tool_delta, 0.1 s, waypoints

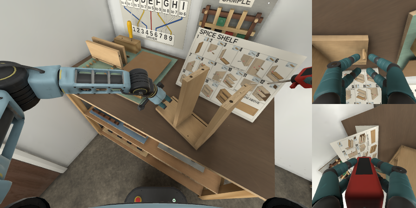R 400 196 235, 0 76 64, -64 49 -59, 29, tips 19 -22 130, 19 23 130, -19 26 130, -19 -25 130. L 36 461 385, 41 83 36, -63 -2 77, 17, tips 19 17 131, 19 -16 131, -19 -14 131, -19 13 131. Base. Head 0 52. Camera 516, 0 79 61, 100 0 0

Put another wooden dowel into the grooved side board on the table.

R500500500500500499486t499535482i502448456m502446455r502554457 L499500498500500500501t500501500i500500500m500499500r500502500 B500500500 E499500
